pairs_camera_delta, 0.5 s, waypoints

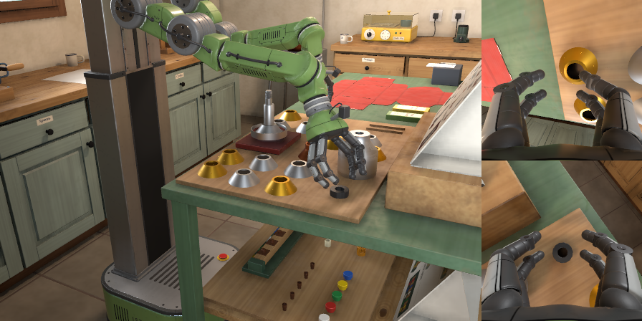R 226 33 1013, 32 94 -15, -86 22 -47, 62, tips 18 -39 147, 18 39 147, -18 39 147, -18 -39 147. L 267 -196 1565, 22 79 58, -59 58 -56, 53, tips 18 34 147, 18 -34 146, -18 -34 146, -18 34 147. Base. Camera 481, -3 -93 -38

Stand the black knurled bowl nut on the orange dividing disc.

R: position x=+1 y=+23 z=+7 grip=-28 thumb thumb_x=+0 thumb_y=+14 thumb_z=-1 index index_x=+0 index_y=-15 index_z=-1 middle middle_x=+0 middle_y=-15 middle_z=-1 ring ring_x=+0 ring_y=+15 ring_z=-1 | L: position x=+1 y=-1 z=+0 grip=-1 thumb thumb_x=+0 thumb_y=+0 thumb_z=+0 index index_x=+0 index_y=+0 index_z=+0 middle middle_x=+0 middle_y=+0 middle_z=+0 ring ring_x=+0 ring_y=-1 ring_z=-1 | base forward=+0 left=+0 turn_left=+0.0
